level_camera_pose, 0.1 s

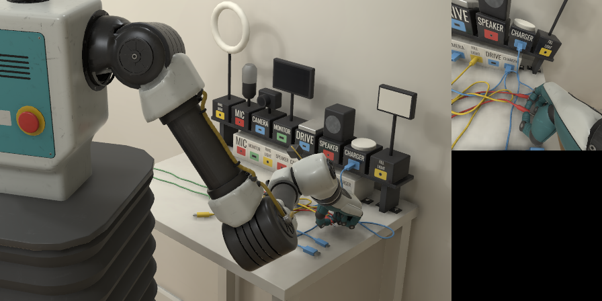R 240 799 1385, -14 95 27, 89 0 46, 0, tips 18 35 106, 19 55 107, 7 43 66, -9 40 59, -21 40 54. Base. Camera 809, 0 41 91, 100 -1 0
R560700596486595527589500546000t500500500i500500500m500500500r500500500l500500500 B500500500

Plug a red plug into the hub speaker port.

R560699596484596524583500555000t501506498i501494497m500500498r500501498l500500499
